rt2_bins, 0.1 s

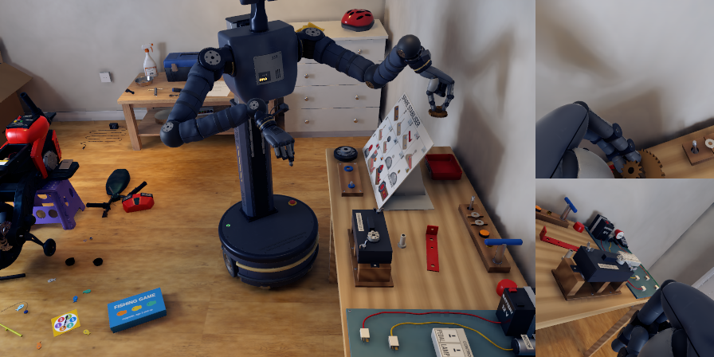R 544 -142 191, 34 6 -94, 93 14 34, 0, tips 21 44 80, 17 47 124, 6 44 74, -10 40 67, -22 39 60. L 713 329 344, 27 -12 -96, -40 -92 0, 12, tips 15 -27 124, 24 -54 126, 6 -54 125, -10 -43 55, -22 -42 50. Base. Camera 1673 -740 990, -76 34 -56, 44 89 -6

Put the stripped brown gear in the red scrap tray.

0 128 128 128 128 128 128 255 128 128 128 128 128 128 128 128 128 128 128 128 128 128 128 123 137 123 128 128 121 255 128 128 128 128 128 128 128 128 128 128 128 128 128 128 128 128 128 128
